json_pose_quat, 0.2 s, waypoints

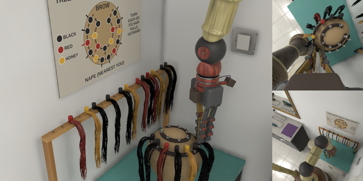R 444 47 990, -1 0 -100, 94 -34 0, 12. Base. Camera 15 746 1543, 64 -62 -45, -70 -72 0
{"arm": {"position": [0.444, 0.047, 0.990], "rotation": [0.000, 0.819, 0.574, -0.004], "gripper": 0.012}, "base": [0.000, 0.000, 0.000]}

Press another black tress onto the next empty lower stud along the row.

{"arm": {"position": [0.443, 0.047, 0.985], "gripper": 0.000}}
